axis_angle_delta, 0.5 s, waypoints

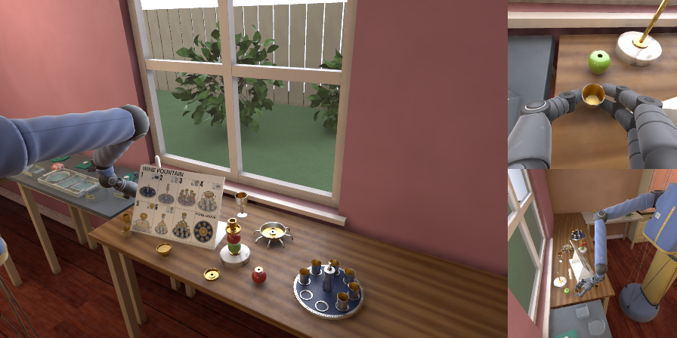R 881 173 36, 70 -11 -70, -14 -99 1, 29, tips 0 -27 176, 15 26 178, -15 24 178. Base. Camera -63 -1069 898, 75 49 -44, 53 -85 -4

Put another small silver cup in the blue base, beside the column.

position: 0.1 5.1 19.0; rotation: 0.19 0.96 -0.21 7.2; gripper: 1.4; thumb: 0.0 0.3 -0.1; index: 0.0 -0.3 -0.1; middle: 0.0 -0.2 -0.1
base: 0.0 0.0 0.0
